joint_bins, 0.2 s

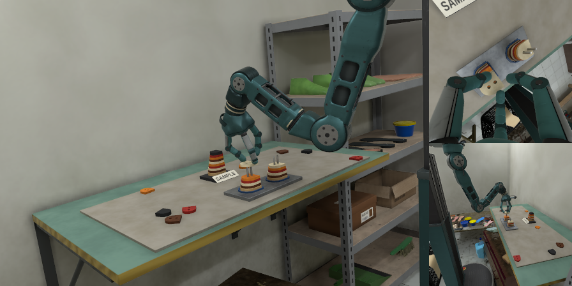R joints -23 13 118 -12 -99 162, 443 76 120, -1 -36 -93, -88 -45 18, 35, tips 0 -28 153, 18 11 151, -24 14 153. Torso joints 794. Base. Camera -428 905 409, 77 -61 -20, -64 -76 -11

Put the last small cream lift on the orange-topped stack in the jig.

128 125 124 128 135 129 34 128 128 128 128 128 128 128 128 128 128 128 128 128
